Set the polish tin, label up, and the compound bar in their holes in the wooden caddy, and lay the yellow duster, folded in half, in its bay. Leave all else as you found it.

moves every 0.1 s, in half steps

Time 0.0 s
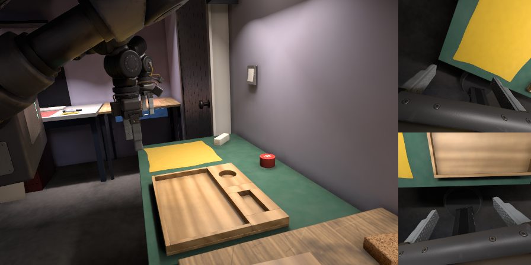C516 R450549415500600500546500411110e483464365 L437547533500600500545500411110e377463539

hold
B503500496
B509500484
B518499469
R507502499 L508502497 B527499454
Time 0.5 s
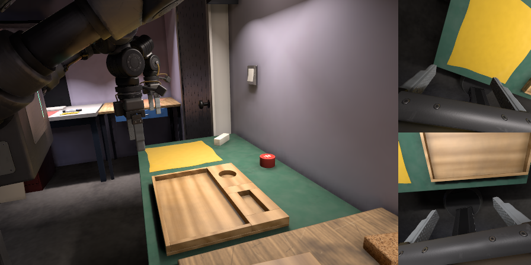C516 R455548411501600500540500408110e485464361 L449547530501600500539500408110e387463540

B534498444
R506502496 L508502497 B539498434
L505500498 B541497430
B542497428
B541497432
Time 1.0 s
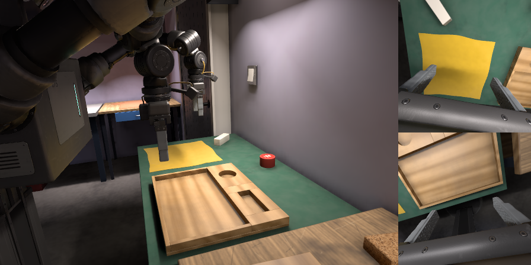C516 R476549392500600500515500401110e491464337 L501547509500600500515500401110e440463534

B538498438
B532498447
R497500501 B524499460
B515499474
L491496504 B506500489
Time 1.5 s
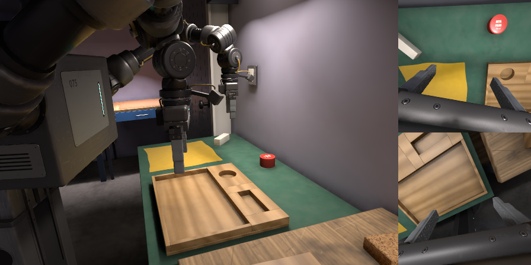C516 R487549378500600500500500400110e493464320 L529548489500600500500500400110e477463523

R495496506 L490496506
L493498505
hold
hold
R502502496
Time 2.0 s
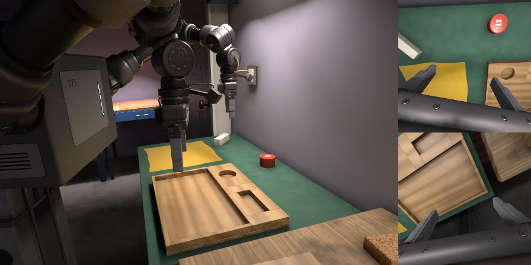C516 R487549379500600500500500400110e493464320 L528547490500600500500500400110e477463523

hold
hold
hold
hold
hold
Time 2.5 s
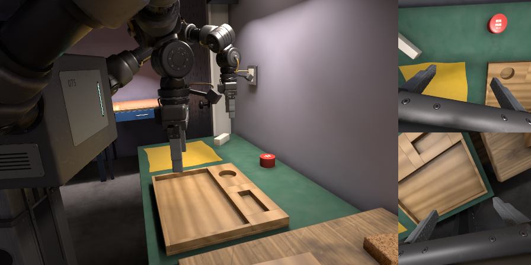C516 R486549379500600500500500400110e493464320 L528547490500600500500500400110e478463523

L512512490500498500474
L525528481500496500500
L542546470500494500500
L556558461500492500500
L564568454500490500500
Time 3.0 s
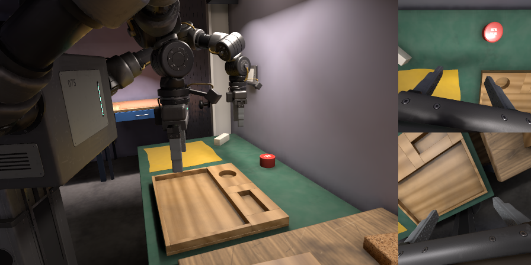C516 R486549379500600500500500400110e493464320 L537557484499600500505500400084e485468516

L565568452501490498500
L562568453501490498500e554564438
L562568453499490497500
L560568457498490499500
L559562458500490500500
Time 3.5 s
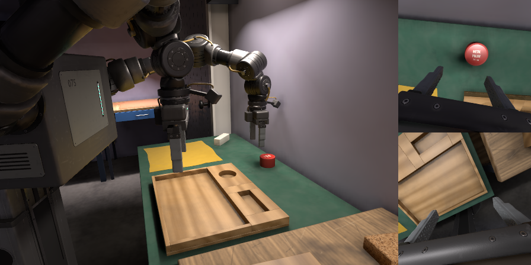C516 R486549379500600500500500400110e493464320 L553574473499600500513500401084e499483500

L547548465501492498500
L532532476e519546458
L514516489e509528482
L505506498
hold
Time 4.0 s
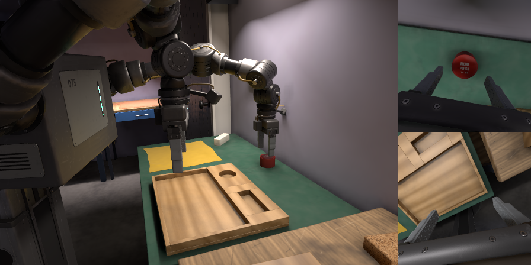C516 R486549379500600500500500400110e493464320 L559580469500600500516500401084e503493490

hold
L498498499500498500500
hold
L500500500
hold
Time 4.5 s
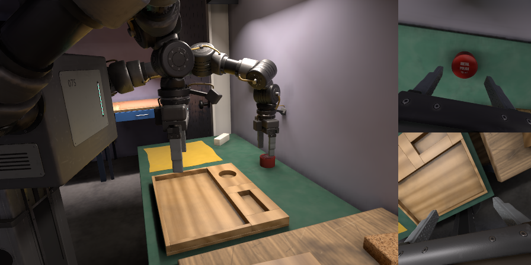C516 R486549379500600500500500400110e493464320 L559580469500600500517500401084e503492490

hold
L504500502501502489500
L509502505504502479500
L510508507504500475500
L507518504503498477500
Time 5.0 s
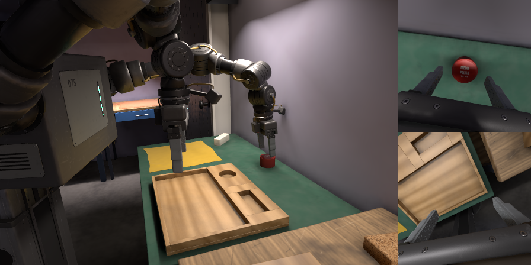C516 R486549379500600500500500400110e493464320 L560581469511599502516500401084e502492496

L504528502
L503532499
L501530498
L500526500
L499516502
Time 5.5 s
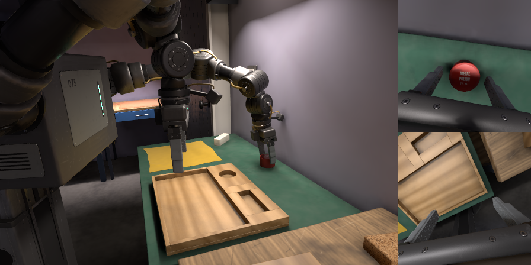C516 R487549379500600500500500400110e493464320 L561588469516599503517500401084e502496499

hold
hold
hold
L501500498500500500460
L500500500500500500460
L498500499500500500460
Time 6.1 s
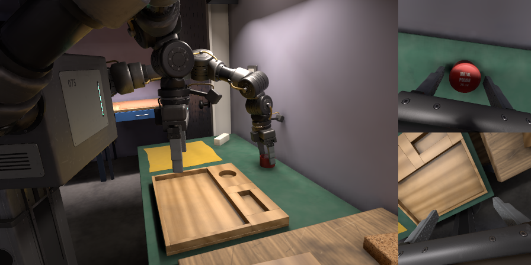C516 R486549379500600500500500400110e493464320 L561589470516599503517500401071e502497498

L498498499500500500460
L500498500500500500460
L500498500500500500490
L500496500500500500490
L500476500501500498490
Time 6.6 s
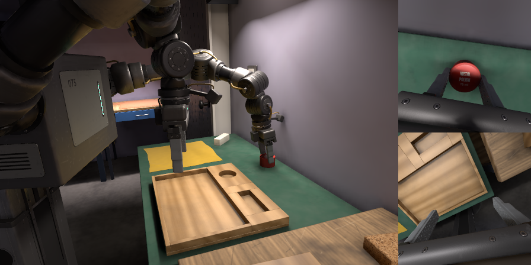C516 R487549379500600500500500400110e493464320 L561588470516599503517500401056e502497499

L498454499501502498500e494464504
L485434490500512500500
L468430479501526503500
L443452462500548504500
L423480445500566504500
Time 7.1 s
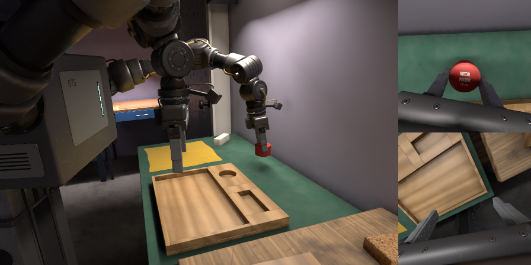C516 R486549379500600500500500400110e493464320 L553576464516599499493500400056e499487502

L408498438500574504500e487478520
L406502437500576504500e490478511
L406504437498576504500e493482505
L408506438497576501500e496490504
L414508443498570499500e499492497
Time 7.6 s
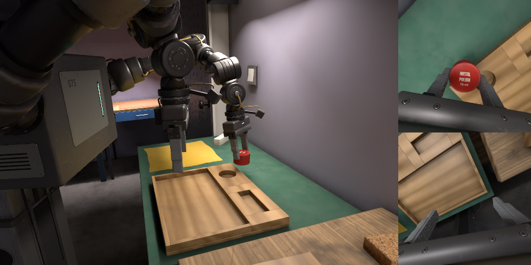C516 R486549379500600500500500400110e493464320 L530576448511599490434500425056e497482505

L424510450496564498500e501496494
L440510458496552498500
L455508468498536499500
L473504482498520499500
hold
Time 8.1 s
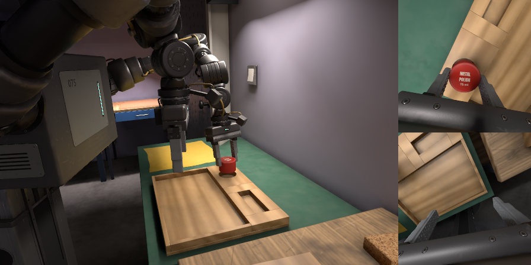C516 R486549379500600500500500400110e493464320 L519578440508599485413500451056e497482503

hold
hold
L501506503
L501512503
L499516502
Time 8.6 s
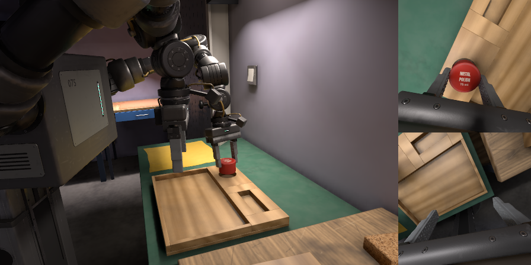C516 R486549379500600500500500400110e493464320 L519580441508598485413500451056e497483504

L499516502
L500516500
L500516500
L498518499
L497518501
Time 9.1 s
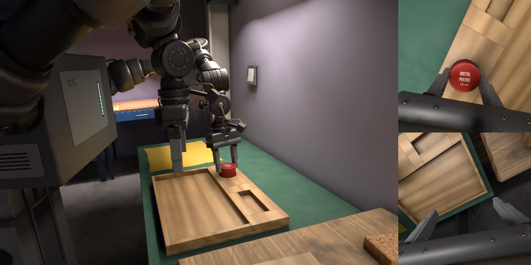C516 R486549379500600500500500400110e493464320 L519584441508598485413500451056e498486503

L500516500
L500512500
L500506500
hold
hold
L500500500500500500518
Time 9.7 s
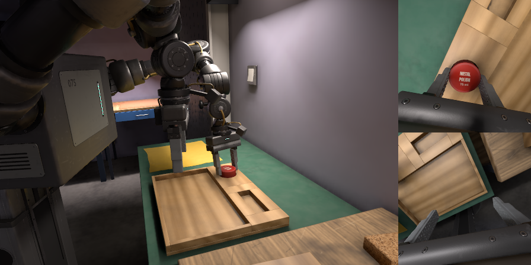C516 R486549379500600500500500400110e493464320 L519587441508598485413500451056e499488503

hold
hold
hold
hold
hold
L500488500
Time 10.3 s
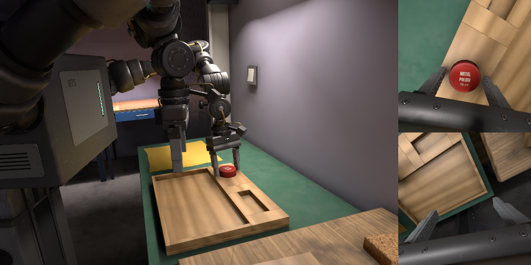C516 R486549379500600500500500400110e493464320 L519586441508598485413500451074e499488503

L499466502
L500448518502506501500
L502444546503514499500e473454536
L504460576505522498500e465462556
L507484602507528499500e462482570
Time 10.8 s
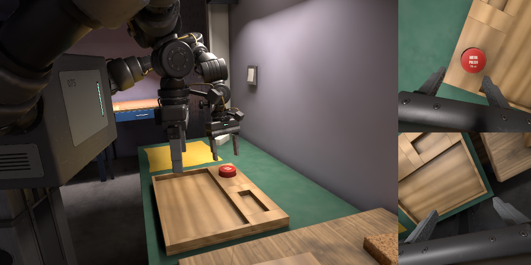C516 R486549379500600500500500400110e493464320 L519576451508599487408502461074e494480510

L506502615507532499500e460496574
L507506618507532499500e457500577
L507506618507534499500e456512574
L507506618507534499500e454520573
L506506620507534499500e455522567
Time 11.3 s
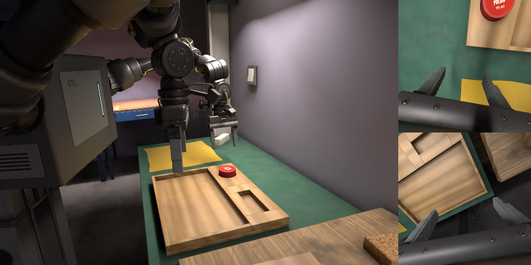C516 R486549379500600500500500400110e493464320 L521577481505599490401504489074e483482529

L506506620507534499500e455526562
L507506618507534499500e457522554
L506508617507534499500e459514544
L506506615507534499500e461514541
L506504615506534501500e466520536
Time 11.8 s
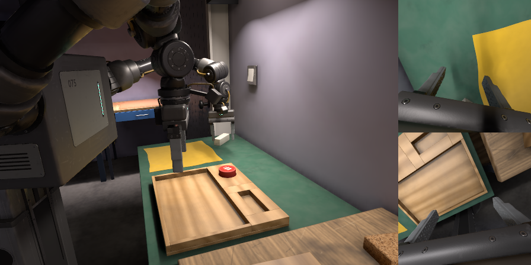C516 R486549379500600500500500400110e493464320 L522579510503600494402504519074e472486542

L507506618508534502500
L507506618508534502500
L506506615506534501500
L507504614506534501500
L506504599506530501500
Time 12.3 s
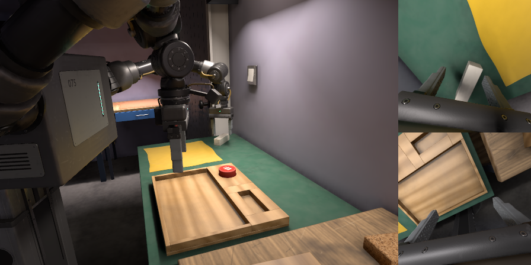C516 R486549379500600500500500400110e493464320 L524580540500600498411501546074e466490547

L505504574504522500500
L503502547503514499500
L503500521
hold
hold
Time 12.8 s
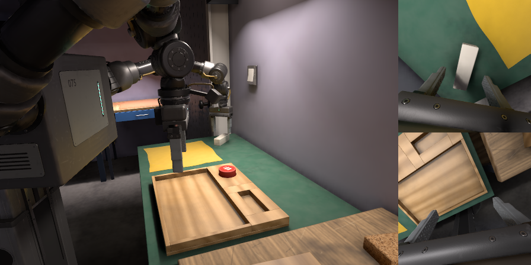C516 R486549379500600500500500400110e493464320 L524581548500600500416500554074e466490547

hold
hold
L500510500
L500522500
L500528500e506524501
L500528500e503528504
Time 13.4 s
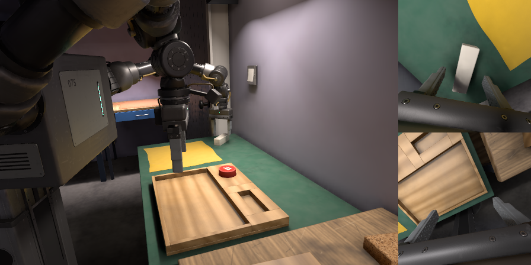C516 R486549379500600500500500400110e493464320 L524584548500600500416500554074e467493547

L500528500e504526502
L497524501500498500500e504522500
L500514500
hold
hold
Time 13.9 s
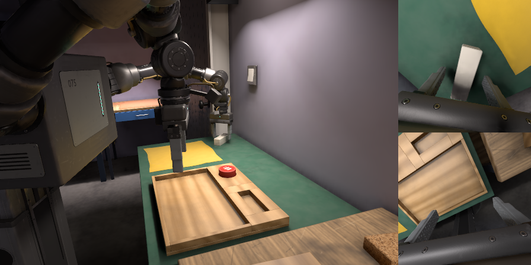C516 R486549379500600500500500400110e493464320 L524589548500600500415500553074e467497548

hold
L498500499500500500460
L498500499500500500460
L500498500500500500460
L500498500500500500460
L501500498500500500460
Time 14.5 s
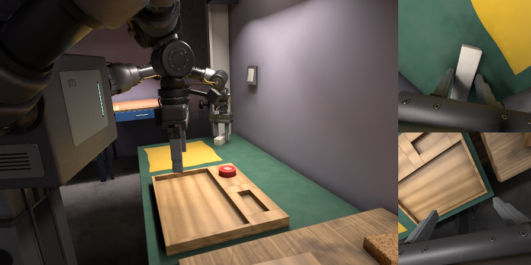C516 R486549379500600500500500400110e493464320 L524589548500600500415500553036e467497548

L500500500500500500460
L500500500500500500490
L500500500500500500490
L500488500500500500490
L500466500
L499438497
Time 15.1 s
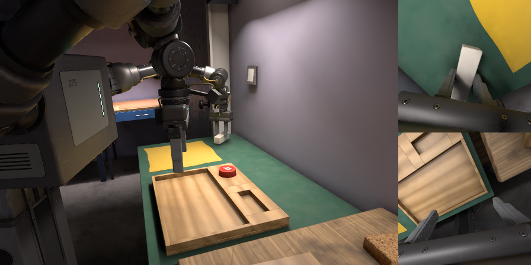C516 R487549379500600500500500400110e493464320 L524585548500600500415500553035e466496548

L501418494
L500420473502496501500
L503438441502492501500
L503464410500488500500e514468482
L505482393499484502500e522470475
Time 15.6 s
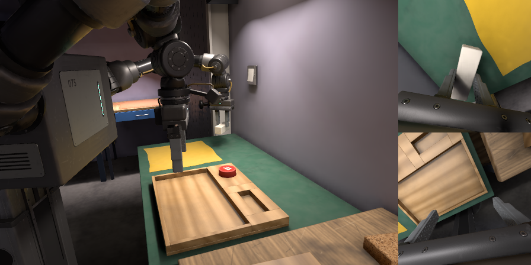C516 R487549379500600500500500400110e493464320 L525571535500600501412500547035e466487546

L502496385499482502500e531482471
L503500383500480500500e537494467
L503500383500482500500e539494464
L503500380498482499500e542490456
L503500380497482501500e546480445
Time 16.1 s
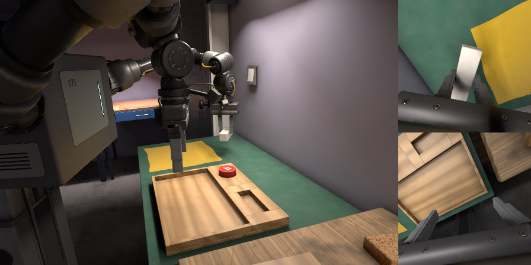C516 R487549379500600500500500400110e493464320 L526571506500600501405500532035e475484538

L504500381499482502500e550482438
L504498381500482500500e549484435
L503500383500482500500
L503500383498482499500
L503500383498482499500
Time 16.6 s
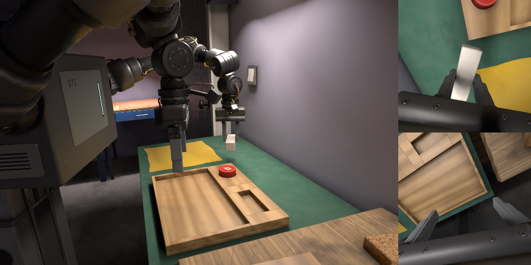C516 R487549379500600500500500400110e493464320 L527571477500600500401500517035e488482521

L503498383500482500500
L503498383500480500500e543500412
L503500380500480500500e535488404
L503500383500482500500e529482398
L503498383500482500500e525488398
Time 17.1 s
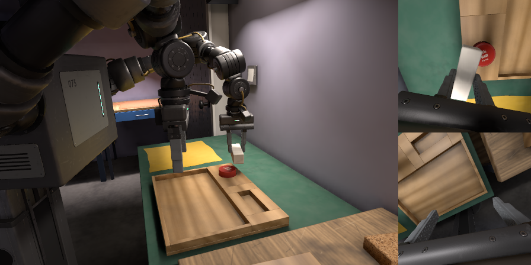C516 R487549379500600500500500400110e493464320 L529572447500600501400500500035e498480498

L505498384498482499500e523504402
L502500382498482499500e519510395
L502500385500482500500e512510396
L502500385500482500500e507512394
L502502385498482499500e502516394
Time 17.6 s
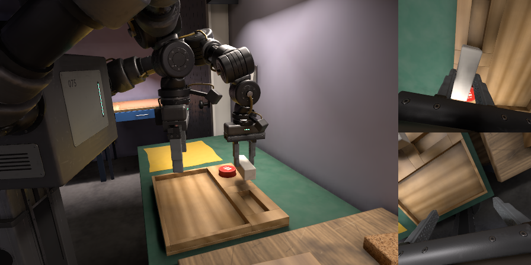C516 R487549379500600500500500400110e493464320 L530572418499600500401499484035e503482472

L502510394498484499500e498520398
L501522409500486500500
L503528428500488500500
L503528445499492497500
L502522465499494497500
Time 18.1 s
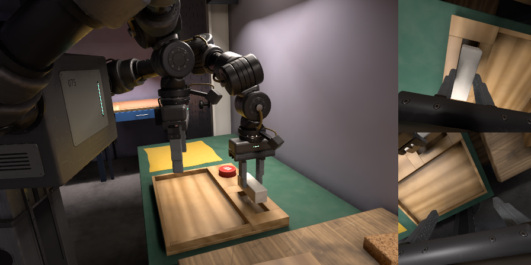C516 R487549379500600500500500400110e493464320 L531578398500600500403500474035e502489450

L499510484
hold
hold
hold
L502504501
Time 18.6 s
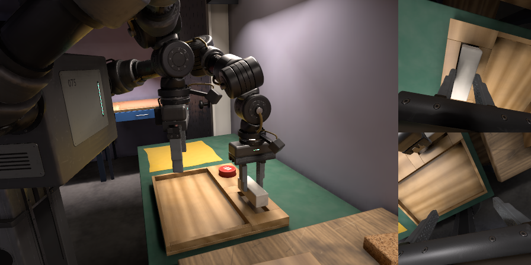C516 R487549379500600500500500400110e493464320 L531579397500600500404500473035e502490448

L502510501
L501514503
L499514502
L499516502
L500516500
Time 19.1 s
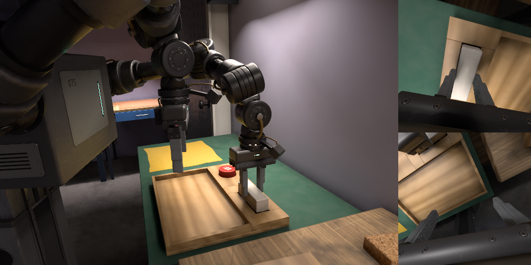C516 R487549379500600500500500400110e493464320 L531583397500600500404500473035e502493448

L500516500
L500516500
L500516500
L500512500
hold
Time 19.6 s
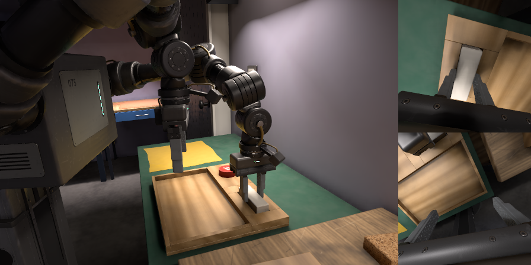C516 R487549379500600500500500400110e493464320 L531587397500600500404500473035e502496447

hold
L498502499499500502515
hold
hold
hold
L499496502
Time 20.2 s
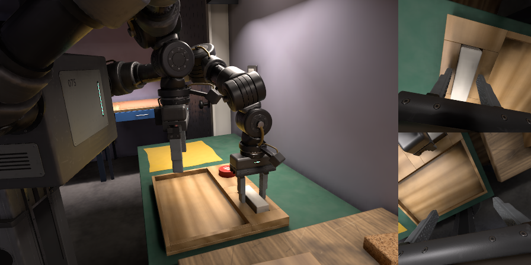C516 R486549379500600500500500400110e493464320 L531587397499600500404499473050e502496447

L499482502
L500464500
L500444500
L500430500
L500422500e487438500
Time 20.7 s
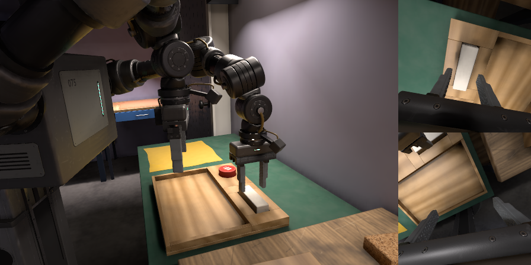C516 R487549379500600500500500400110e493464320 L531579397500600500404499473050e502490449

L500424500e481430493
L500438500e482442495
L498456499
L500478500
hold
